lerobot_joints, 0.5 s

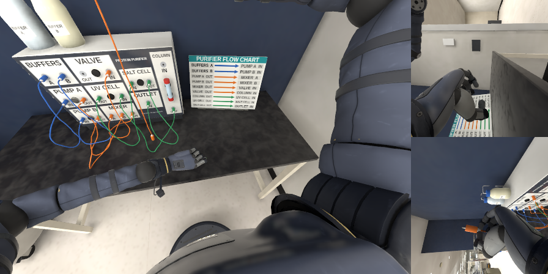R joints 131 33 -111 95 -44 -9 -66, 586 38 665, 4 87 49, 91 17 -37, 0, tips 17 36 106, 19 52 108, 7 44 65, -10 42 57, -21 41 52. L joints 61 31 -101 104 22 9 -16, 421 -115 75, 52 -68 -51, 57 73 -38, 21, tips 17 -22 107, 17 -72 108, 6 -44 74, -10 -40 66, -21 -39 59. Torso joints 714. Base. Head -22 52. Camera 120 -28 599, 58 -23 -78, -37 -93 0
{"right_j1.pos": 131.5, "right_j2.pos": 33.1, "right_j3.pos": -110.9, "right_j4.pos": 95.1, "right_j5.pos": -43.6, "right_j6.pos": -8.9, "right_j7.pos": -65.7, "right_grip.pos": 0, "right_thumb_x.pos": 16.6, "right_thumb_y.pos": 36.0, "right_thumb_z.pos": 106.3, "right_index_x.pos": 19.4, "right_index_y.pos": 51.9, "right_index_z.pos": 108.2, "right_middle_x.pos": 6.7, "right_middle_y.pos": 44.2, "right_middle_z.pos": 64.9, "right_ring_x.pos": -10.0, "right_ring_y.pos": 42.1, "right_ring_z.pos": 57.5, "right_little_x.pos": -21.3, "right_little_y.pos": 41.4, "right_little_z.pos": 52.1, "left_j1.pos": 61.3, "left_j2.pos": 31.0, "left_j3.pos": -101.3, "left_j4.pos": 104.3, "left_j5.pos": 22.1, "left_j6.pos": 8.6, "left_j7.pos": -16.4, "left_grip.pos": 22, "left_thumb_x.pos": 17.1, "left_thumb_y.pos": -21.7, "left_thumb_z.pos": 106.6, "left_index_x.pos": 17.1, "left_index_y.pos": -71.9, "left_index_z.pos": 107.9, "left_middle_x.pos": 6.1, "left_middle_y.pos": -43.8, "left_middle_z.pos": 74.5, "left_ring_x.pos": -9.5, "left_ring_y.pos": -40.3, "left_ring_z.pos": 65.8, "left_little_x.pos": -21.0, "left_little_y.pos": -38.7, "left_little_z.pos": 59.4, "t1.pos": 714.3, "forward.pos": 0.0, "left.pos": 0.0, "turn_left.pos": 0.0, "pan.pos": -22.0, "tilt.pos": 51.5}

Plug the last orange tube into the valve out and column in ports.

{"right_j1.pos": 132.5, "right_j2.pos": 32.4, "right_j3.pos": -109.6, "right_j4.pos": 92.7, "right_j5.pos": -43.2, "right_j6.pos": -6.1, "right_j7.pos": -64.9, "right_grip.pos": 0, "right_thumb_x.pos": 17.9, "right_thumb_y.pos": 40.5, "right_thumb_z.pos": 105.2, "right_index_x.pos": 20.0, "right_index_y.pos": 47.6, "right_index_z.pos": 106.1, "right_middle_x.pos": 6.7, "right_middle_y.pos": 44.2, "right_middle_z.pos": 65.0, "right_ring_x.pos": -10.2, "right_ring_y.pos": 42.0, "right_ring_z.pos": 57.3, "right_little_x.pos": -20.9, "right_little_y.pos": 41.5, "right_little_z.pos": 52.2, "left_j1.pos": 61.3, "left_j2.pos": 31.0, "left_j3.pos": -101.3, "left_j4.pos": 104.3, "left_j5.pos": 22.1, "left_j6.pos": 8.5, "left_j7.pos": -16.5, "left_grip.pos": 22, "left_thumb_x.pos": 16.6, "left_thumb_y.pos": -20.8, "left_thumb_z.pos": 106.8, "left_index_x.pos": 17.5, "left_index_y.pos": -72.1, "left_index_z.pos": 107.9, "left_middle_x.pos": 6.1, "left_middle_y.pos": -43.9, "left_middle_z.pos": 74.6, "left_ring_x.pos": -9.6, "left_ring_y.pos": -40.2, "left_ring_z.pos": 65.8, "left_little_x.pos": -20.5, "left_little_y.pos": -38.6, "left_little_z.pos": 59.1, "t1.pos": 714.3, "forward.pos": 0.0, "left.pos": 0.0, "turn_left.pos": 0.0, "pan.pos": -22.0, "tilt.pos": 51.5}
